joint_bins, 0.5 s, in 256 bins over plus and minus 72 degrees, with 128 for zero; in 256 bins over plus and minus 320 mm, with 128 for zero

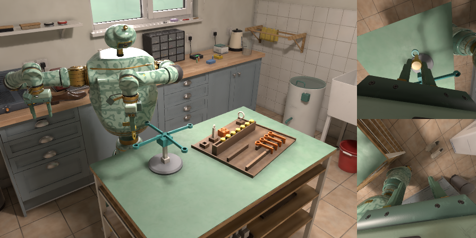R joints 107 84 -75 123 162 -144 98, 336 -395 274, -1 0 -100, 1 -100 0, 60. L joints 111 4 -89 60 144 -122 3, 547 14 276, 0 0 -100, -99 10 0, 25. Torso joints 339. Base. Camera 1694 -29 904, -87 19 -47, 21 98 -1

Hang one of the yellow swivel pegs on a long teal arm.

128 128 128 128 128 128 128 139 125 128 128 129 124 131 127 0 128 128 128 128
